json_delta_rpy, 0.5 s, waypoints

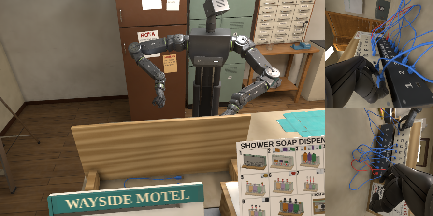R 473 -301 184, 56 -47 -68, 64 77 0, 16, tips 14 19 91, 14 59 91, 5 36 62, -8 34 56, -18 33 50. L 672 114 197, 65 10 -75, -34 93 -17, 5, tips 18 -26 91, 15 -49 92, 6 -38 53, -8 -36 47, -18 -35 42. Base. Camera 1737 30 1019, -82 -19 -54, -20 98 -4

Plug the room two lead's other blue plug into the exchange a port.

{"right": {"position": {"x": -0.5, "y": -0.2, "z": 0.2}, "thumb": {"thumb_x": 0.0, "thumb_y": -0.6, "thumb_z": 0.0}, "index": {"index_x": 0.0, "index_y": -0.1, "index_z": 0.0}, "middle": {"middle_x": 0.0, "middle_y": 0.0, "middle_z": 0.1}, "ring": {"ring_x": 0.0, "ring_y": -0.1, "ring_z": 0.0}, "little": {"little_x": 0.2, "little_y": 0.2, "little_z": -0.4}}, "left": {"position": {"x": -2.9, "y": -1.1, "z": 0.4}, "grip": 0.00, "thumb": {"thumb_x": -3.1, "thumb_y": -11.0, "thumb_z": -4.9}, "index": {"index_x": 2.0, "index_y": 11.0, "index_z": -7.0}, "middle": {"middle_x": 0.0, "middle_y": 0.0, "middle_z": -1.0}, "ring": {"ring_x": 0.0, "ring_y": 0.0, "ring_z": -1.0}, "little": {"little_x": -0.6, "little_y": 0.0, "little_z": -0.4}}, "base": {"forward": -0.2, "left": 0.0, "turn_left": 0.0}}
